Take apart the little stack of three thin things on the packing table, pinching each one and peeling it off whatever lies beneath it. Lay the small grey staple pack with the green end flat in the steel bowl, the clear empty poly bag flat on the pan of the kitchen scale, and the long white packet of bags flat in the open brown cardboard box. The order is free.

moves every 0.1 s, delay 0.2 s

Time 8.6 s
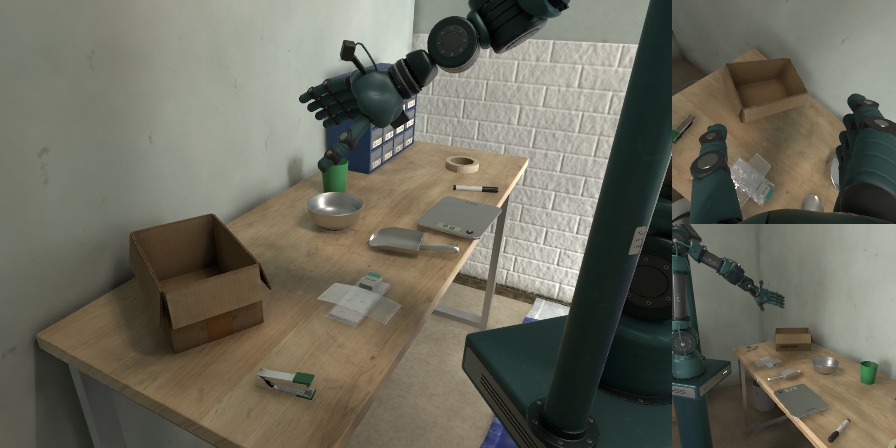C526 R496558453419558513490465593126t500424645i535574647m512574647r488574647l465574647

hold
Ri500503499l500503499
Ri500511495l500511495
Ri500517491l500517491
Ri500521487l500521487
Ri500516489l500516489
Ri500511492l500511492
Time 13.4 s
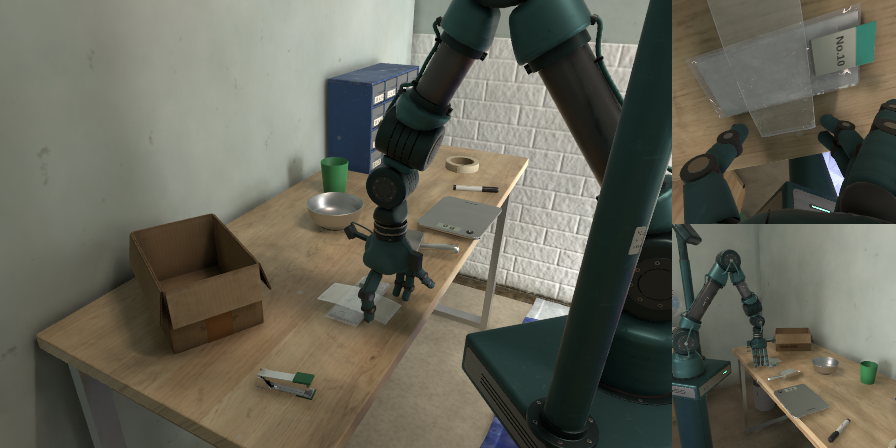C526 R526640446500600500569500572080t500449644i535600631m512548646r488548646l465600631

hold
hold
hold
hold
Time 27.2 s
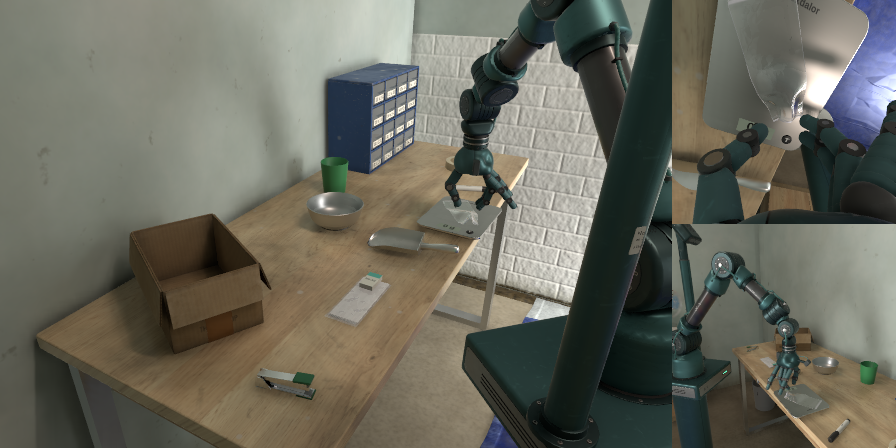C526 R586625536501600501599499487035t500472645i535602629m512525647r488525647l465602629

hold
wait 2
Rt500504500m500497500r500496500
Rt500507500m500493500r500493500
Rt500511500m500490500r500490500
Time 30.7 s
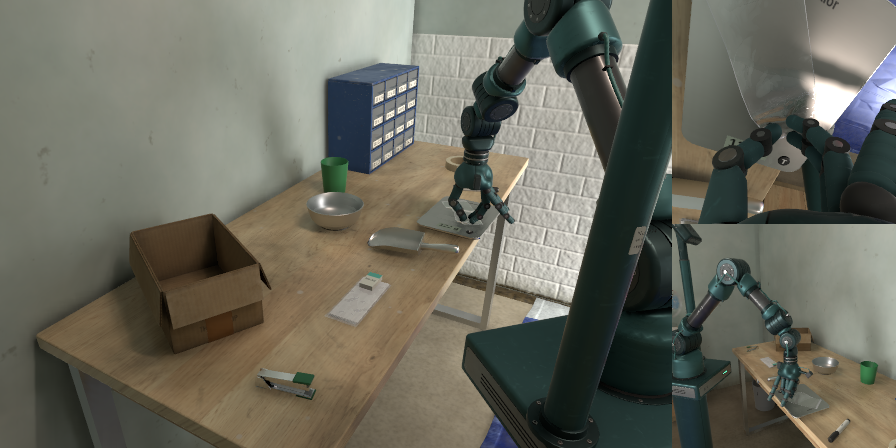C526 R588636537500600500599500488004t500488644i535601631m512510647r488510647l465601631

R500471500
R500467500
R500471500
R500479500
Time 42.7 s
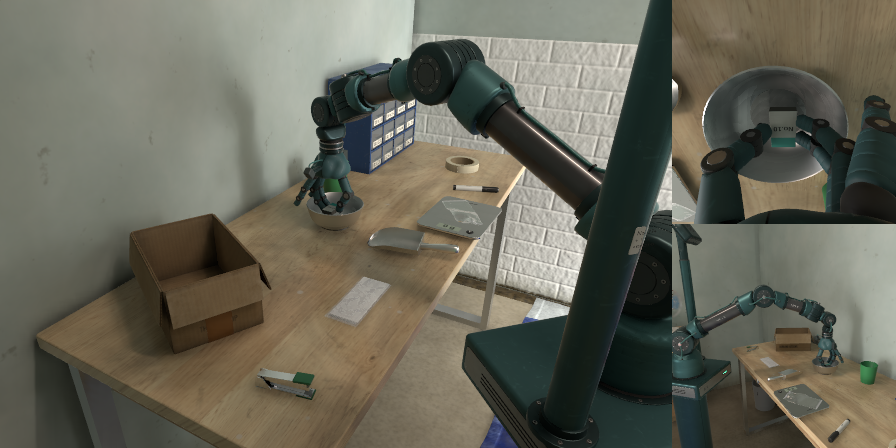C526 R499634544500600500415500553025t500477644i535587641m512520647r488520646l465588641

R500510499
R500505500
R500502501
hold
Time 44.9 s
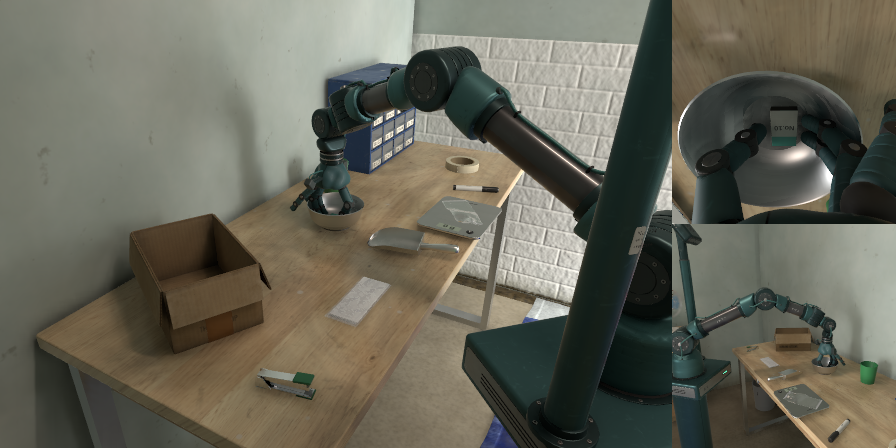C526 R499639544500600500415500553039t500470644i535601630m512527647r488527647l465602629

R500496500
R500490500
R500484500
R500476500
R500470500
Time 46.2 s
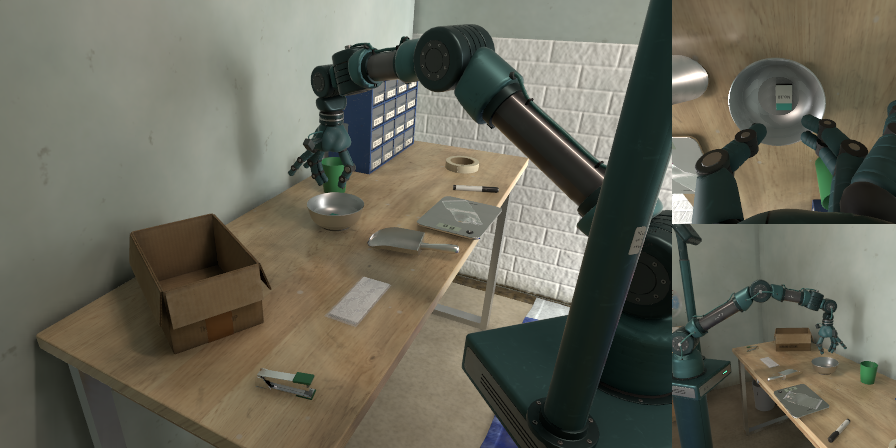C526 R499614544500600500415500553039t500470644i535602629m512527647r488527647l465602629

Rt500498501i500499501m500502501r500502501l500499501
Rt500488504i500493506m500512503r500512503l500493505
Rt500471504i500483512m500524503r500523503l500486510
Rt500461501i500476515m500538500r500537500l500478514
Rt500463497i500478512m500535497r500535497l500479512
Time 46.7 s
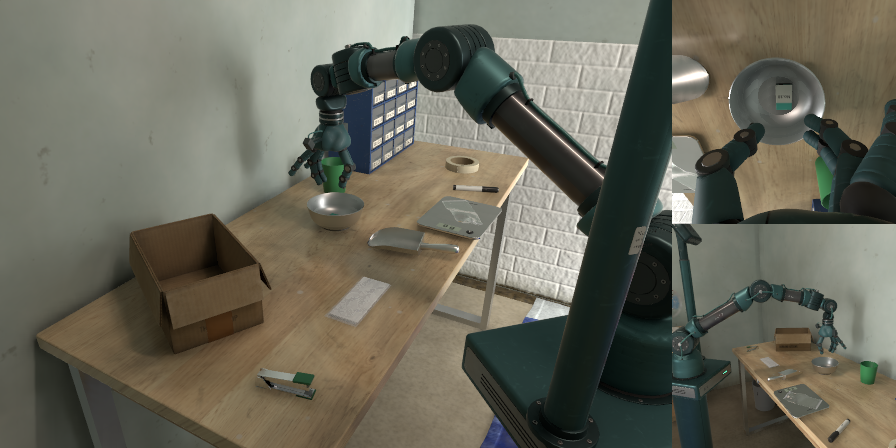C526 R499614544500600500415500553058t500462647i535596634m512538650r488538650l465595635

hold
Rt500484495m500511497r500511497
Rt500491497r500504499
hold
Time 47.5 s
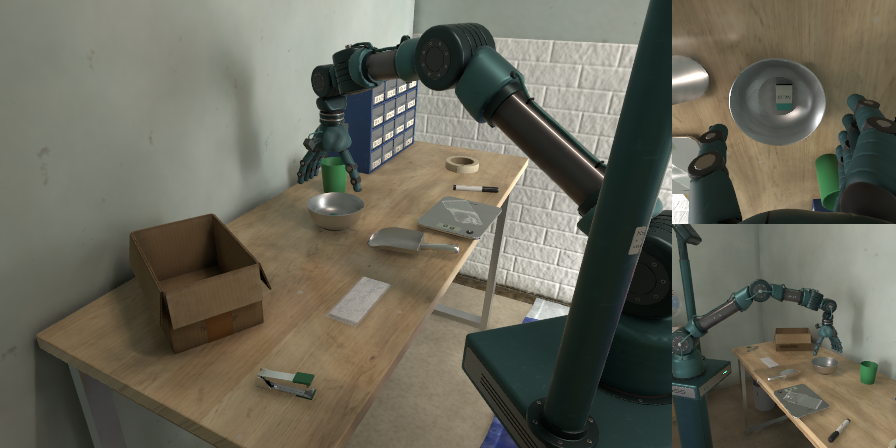C526 R499614543499600502415498553124t500428645i535570647m512570647r488569647l465570647

R509500473512500511500t500509500i500490500m500490500r500490500l500490500
R510500467514499512500t500508500i500490500m500489500r500489500l500490500
R513501462514499512500t500507500i500489500m500489500r500489500l500489500
R515502453513499512500t500507499i500489500m500489500r500489500l500489500
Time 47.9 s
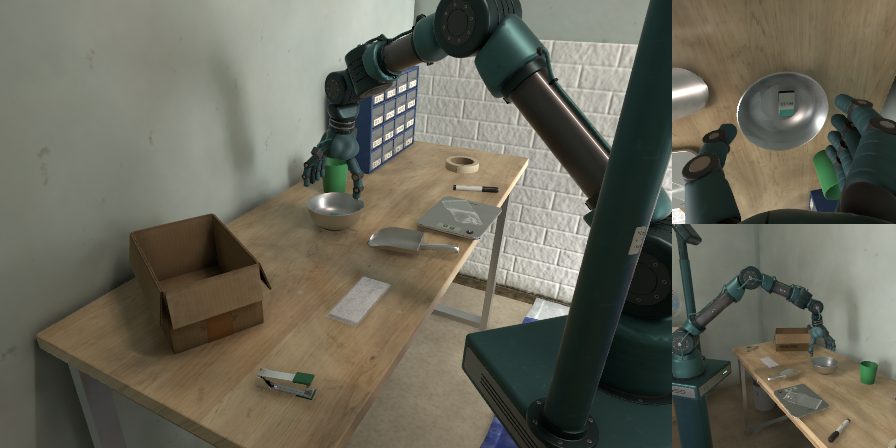C526 R502614533485597517417478551101t500438645i535557647m512557647r488557647l465558647

R517503448511500511500t500507499i500495500m500496500r500496500l500491500
R517502446507499508500t500508499i500495500m500495500r500496500l500496500
R517503446502499504500t500509500r500497500l500497500
R516502446497499500500t500499500i500499500m500499500r500499500l500499500
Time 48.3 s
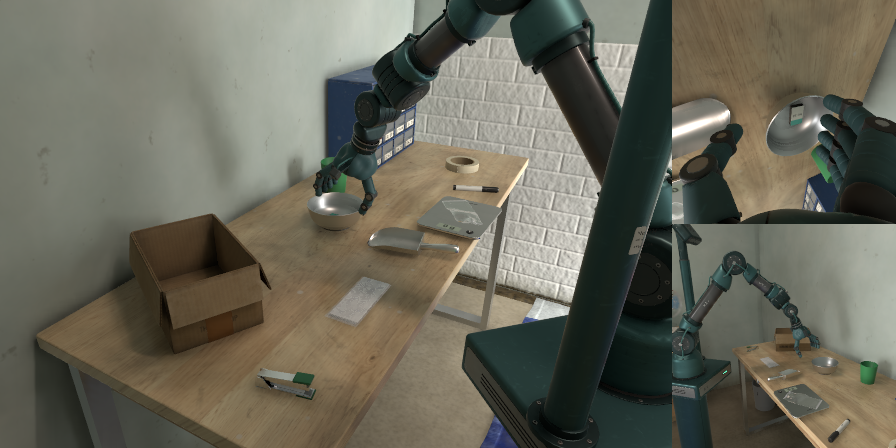C526 R508615513471590532421458545085t500445645i535548647m512548647r488548647l465547647

R515502446492499496500t500503500i500497500m500497500r500497500l500496500
R515502449489499492500t500501500i500499500m500499500r500499500l500499500
R514503450487499489500t500505500i500499500
R513506454486499486500i500499500m500499500l500499500
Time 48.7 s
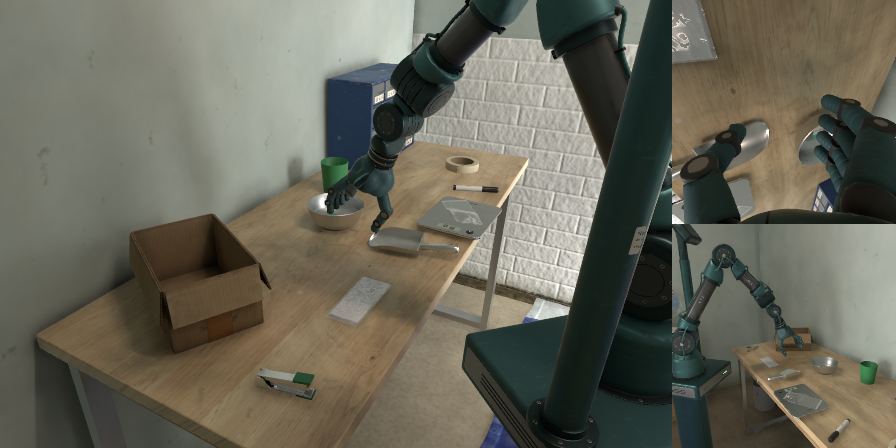C526 R515616491474593525419465547079t500447645i535545646m512545647r488545647l465545647

R512513458486499485500t500502500m500500499l500501500
R510524464487499485500m500500499
R507532471488499487500t500504500i500499500m500499500r500498500l500499500
R504535483492500491500t500501500i500501500m500500501r500500499l500500499
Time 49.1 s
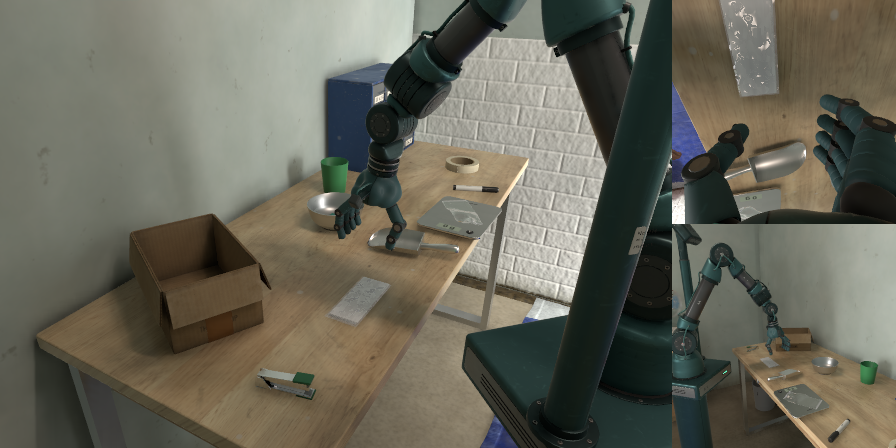C526 R520621473492599507414490550077t500450645i535545646m512545646r488545647l465545647

R502529493t500502500m500501501
R500520498m500501500r500501500l500501500
R500511500
hold
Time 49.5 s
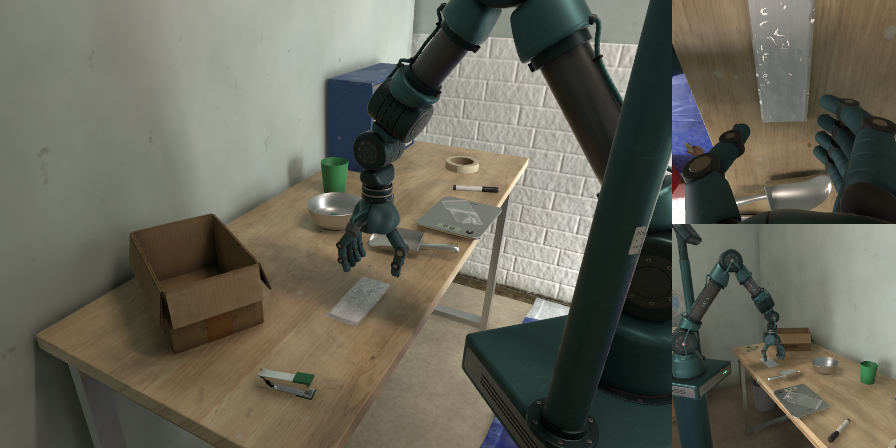C526 R521633469500600500414500550075t500451645i535545647m512545647r488545646l465545646

hold
hold
R500505500
R501510499
R501514499
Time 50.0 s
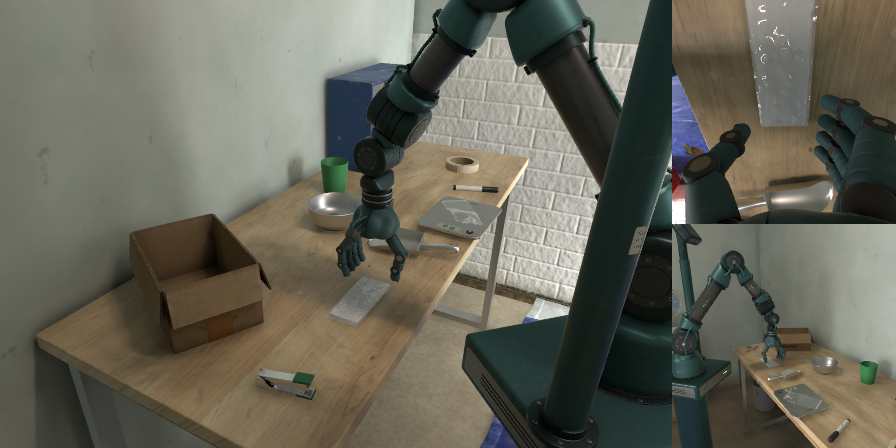C526 R521634469500600500414500550075t500452645i535545646m512545647r488545647l465545647

R501513499500499500500
R501511500
R500509500
R500506500
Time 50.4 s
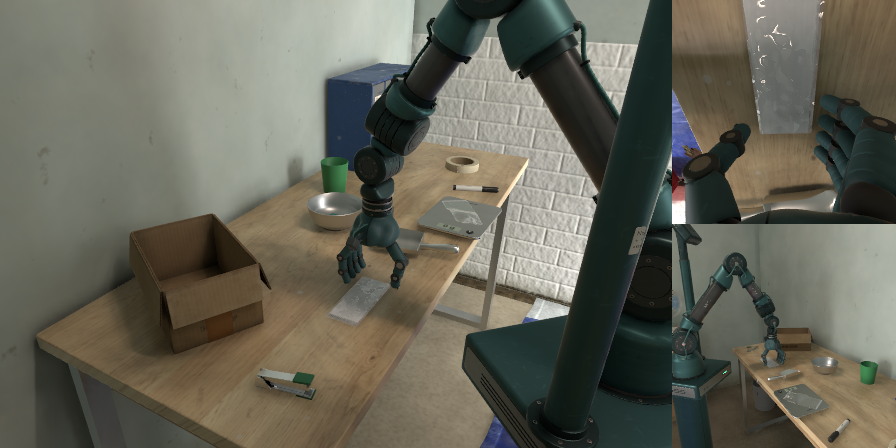C526 R522639468500600500413500550075t500452645i535545646m512545647r488545647l465545647

R500503500
hold
hold
Rt500503500i500496500m500496500r500496500l500497500
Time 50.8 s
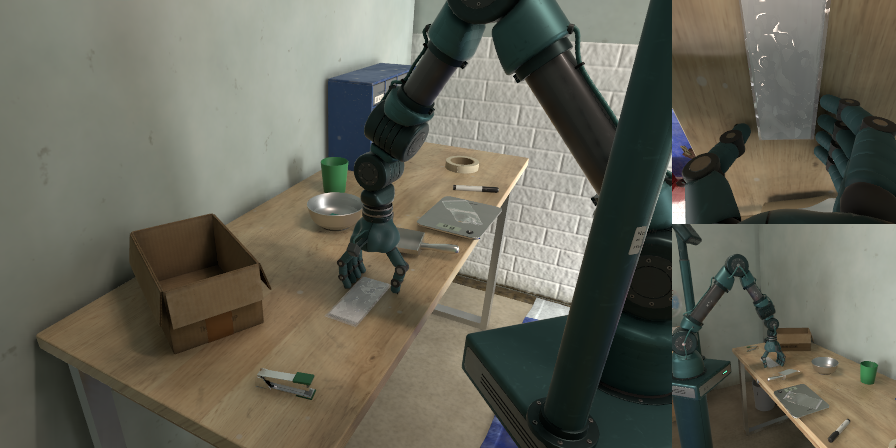C526 R522641468500600500413500550075t500452645i535545646m512545646r488545647l465545647

Rt500505500i500495500m500495500r500495500l500495500
Ri500495500m500495500
R500501500t500504500i500495500m500495500r500495500l500495500
Rt500504500i500495500m500495500r500495500l500495500
Rt500504500i500495500m500495500r500495500l500495500
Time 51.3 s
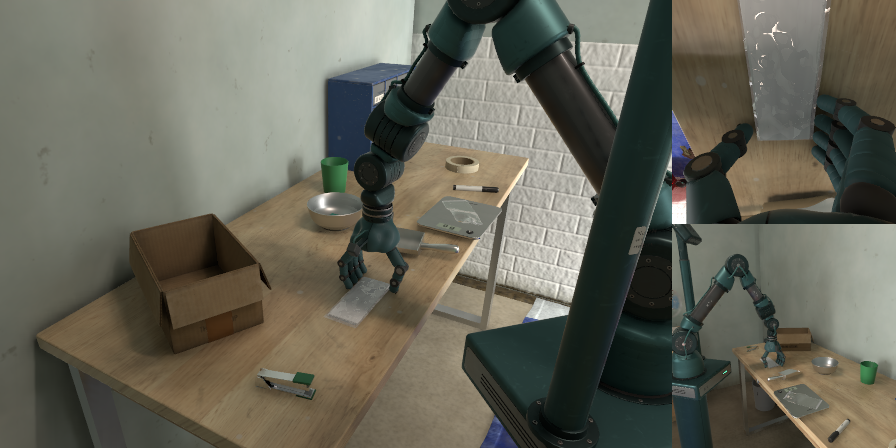C526 R522641469500600500413500550067t500456645i535541646m512540646r488541647l465542647

Rt500504500i500495500m500495500r500495500l500495500
Rt500505500i500495500m500495500r500495500l500495500
Ri500495500m500495500r500495500l500495500
Rt500505500i500495500m500495500r500495500l500495500
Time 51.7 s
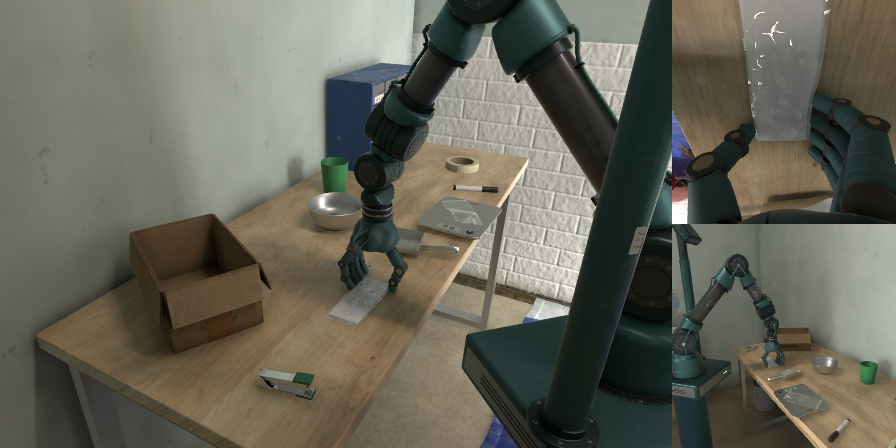C526 R522641469500600500413500550059t500458645i535536647m512536647r488536647l465537647

Rt500505500i500495500m500495500r500495500l500495500
Rt500505500i500495500m500495500r500495500l500495500
Rt500505500i500495500m500495500r500495500l500495500
Rt500505500i500495500m500495500r500495500l500495500
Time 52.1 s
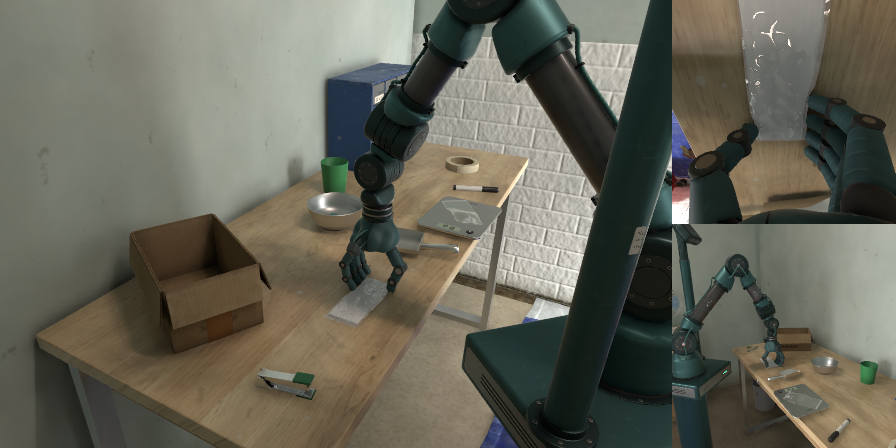C526 R522641469500600500413500550051t500462645i535531647m512531647r488532647l465532647

Rt500505500i500495500m500495500r500495500l500495500
Rt500506500i500495500m500495500r500495500l500495500
Ri500495500m500495500r500495500l500495500
Rt500506499i500495500m500495500r500495500l500495500
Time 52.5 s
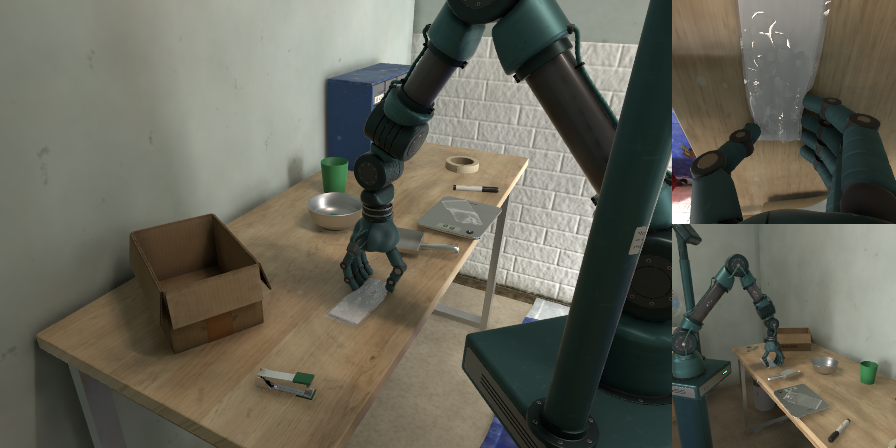C526 R522641468500600500413500550043t500464645i535526647m512525647r488526647l465526647

Rt500506499i500495500m500495500r500495500l500495500
Rt500506499i500495500m500495500r500495500l500495500
Rt500506500i500495500m500495500r500495500l500495500
Rt500505500i500495500m500495500r500495500l500495500
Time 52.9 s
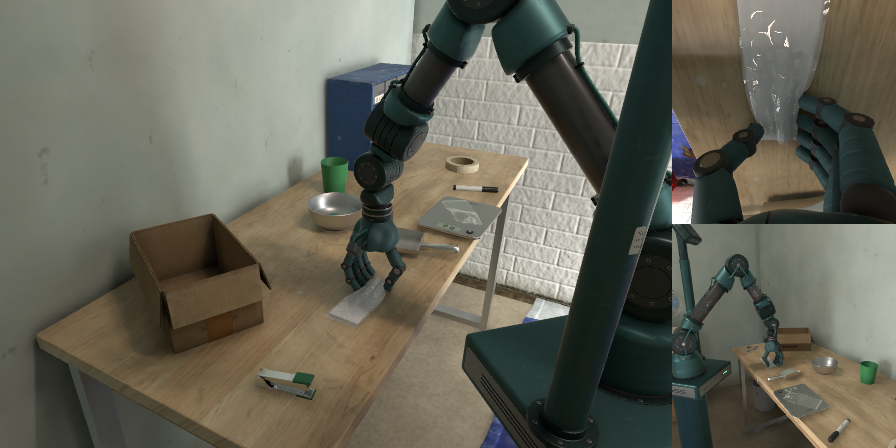C526 R522641469500600500413500550034t500469644i535522647m512520647r488521647l465520647

Rt500505500i500495500m500495500r500495500l500495500
Rt500505500i500494500m500495500r500495500l500495500
Rt500505500i500494500m500495500r500495500l500495500
Rt500505500i500494500m500494500r500495500l500495500
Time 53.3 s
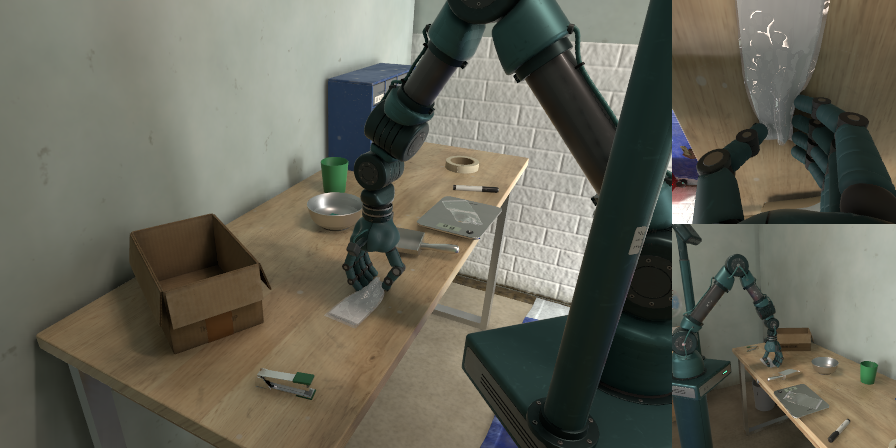C526 R522641469500600500413500550024t500473644i535517647m512515647r488515647l465515647

Rt500505500i500494500m500494500r500495500l500495500
Rt500506500i500494500m500494500r500494500l500495500
Ri500494500m500494500r500494500l500495500
Rt500506500i500494500m500494500r500494500l500495500
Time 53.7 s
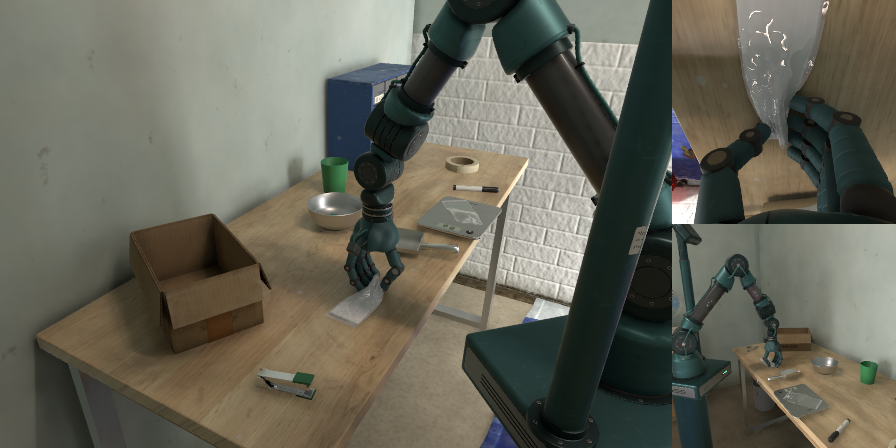C526 R522641469500600500413500550015t500476645i535511647m512509647r488510647l465509647

Rt500506500i500493500m500494500r500494500l500494500
Rt500506500i500493500m500494500r500494500l500494500
Rt500506499i500493499m500496499
Rt500506499
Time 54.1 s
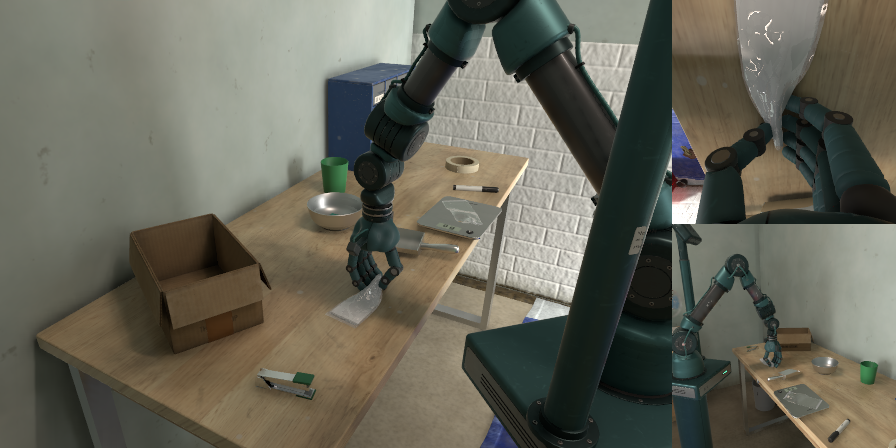C526 R522641469500600500413500550004t500481645i535505648m512502647r488503647l465503647

Rt500506499
Rt500506500
Rt500506500
Rt500506500
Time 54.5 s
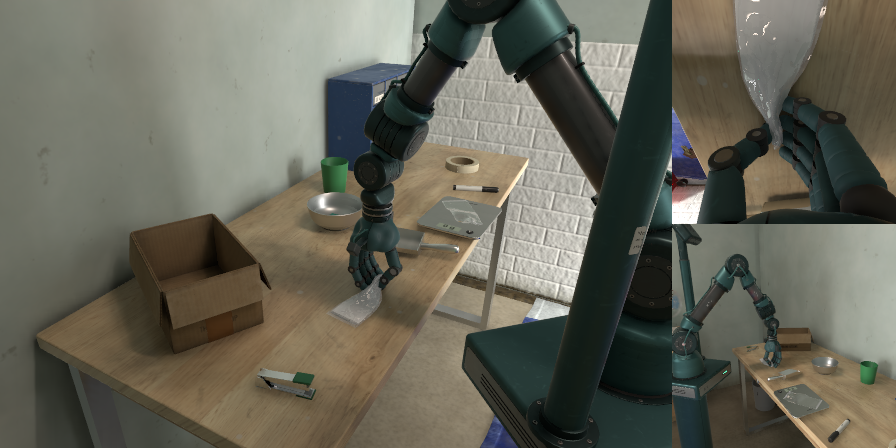C526 R522641468500600500413500550000t500483645i535500647m512501647r488501647l465500647

Rt500507499
Rt500508499
Rt500504499r500498499
Rt500507497i500498499m500497499r500497498l500498499
Rt500510496i500497499m500495499r500495498l500497499
Rt500512495i500496498m500495498l500496498
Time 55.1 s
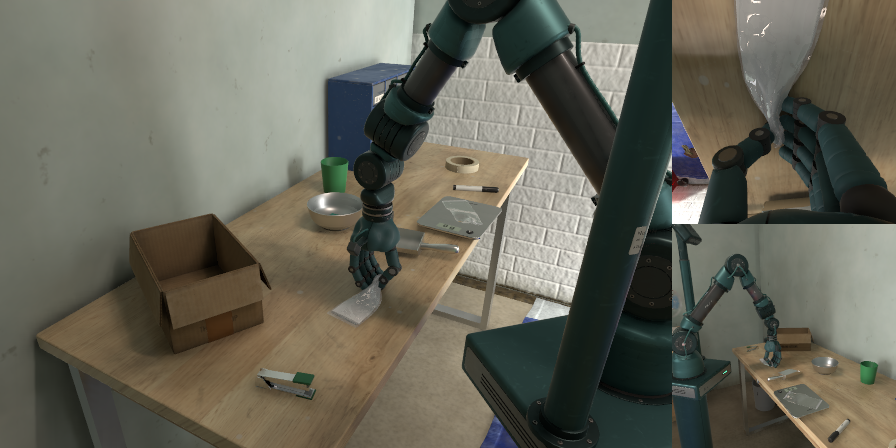C526 R522641468500600500413501550000t500485646i535500647m512502647r488502648l465500647

Rr500495498
Ri500498499
hold
hold
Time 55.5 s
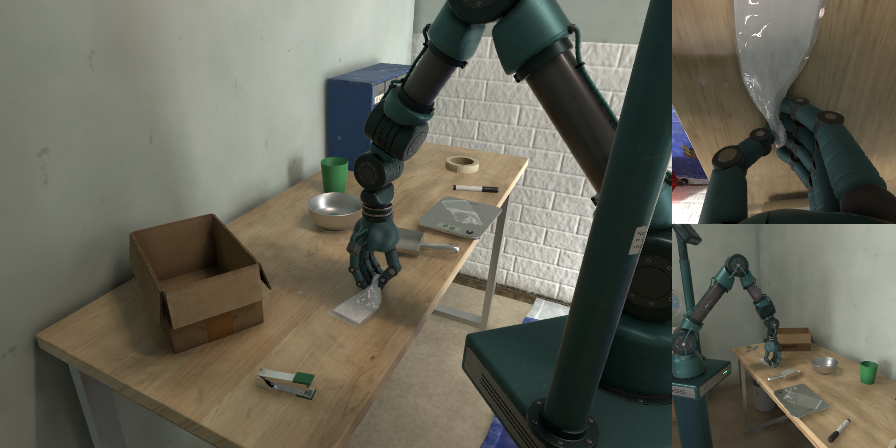C526 R522641468500600500413500550000t500486645i535497645m512502647r488502647l465497645

hold
hold
hold
hold
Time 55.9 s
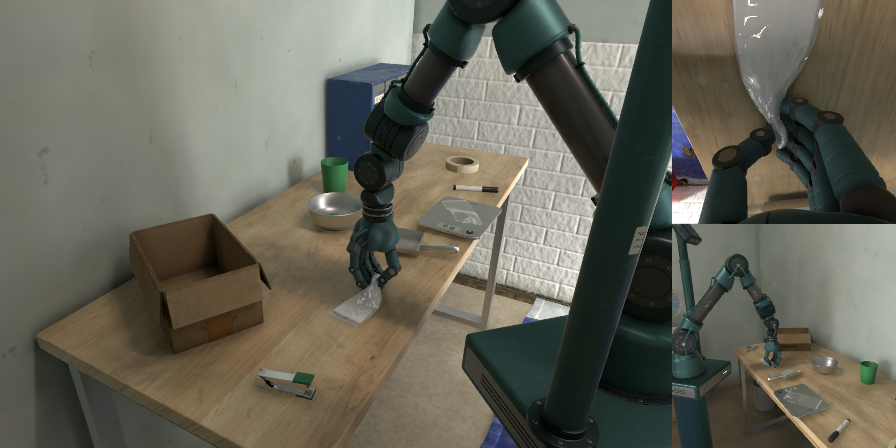C526 R522641468500600500413500550000t500487645i535497645m512502647r488502647l465496645

R500500500t500510496
R500498500
R500493500
R500486500
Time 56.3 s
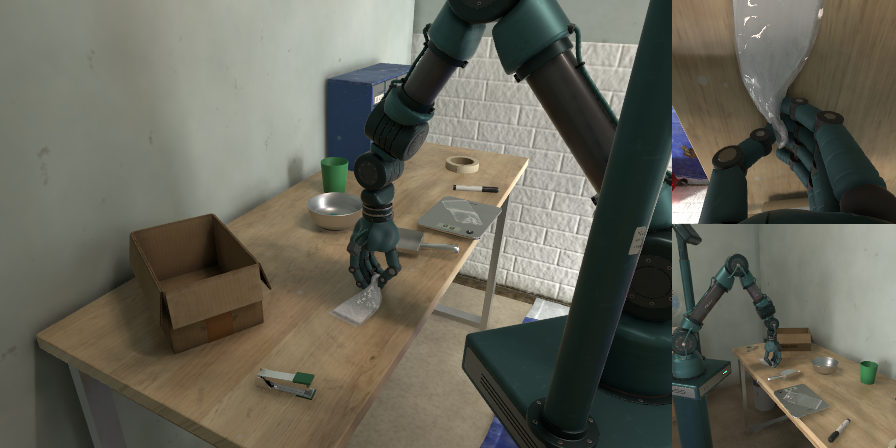C526 R522641468500600500413500550000t500487645i535497645m512503648r488502648l465496645

R499478500
R499472499
R498463497
R497456495
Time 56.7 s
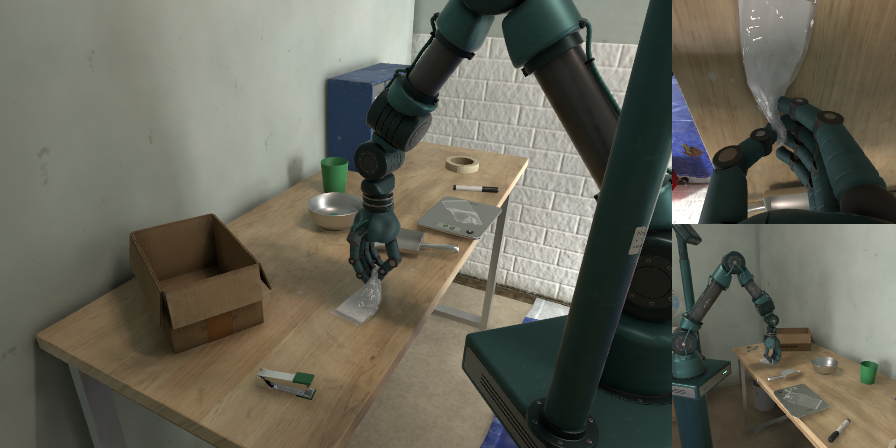C526 R522633468500600500413500550000t500487645i535497645m512503648r488502648l465496645

R496451493
R495449491
R494447489
R493448489
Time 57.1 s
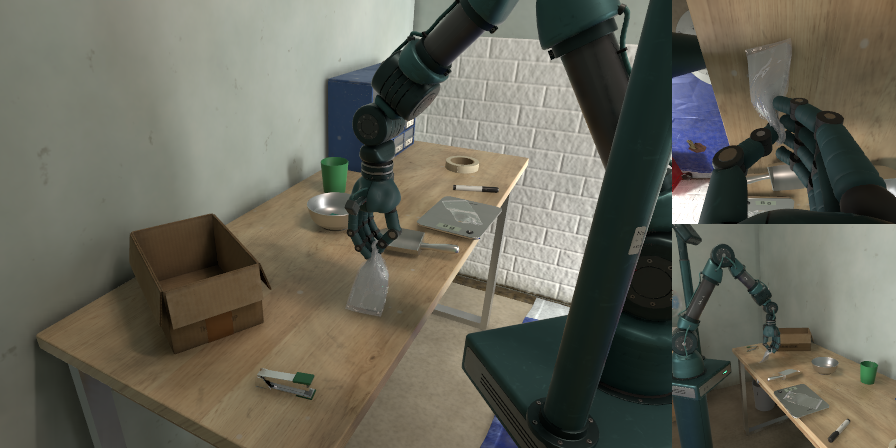C526 R520613466500600500413500550000t500487645i535497645m512503648r488503648l465496645

R494449489
R494453490
R495464492
R497477496
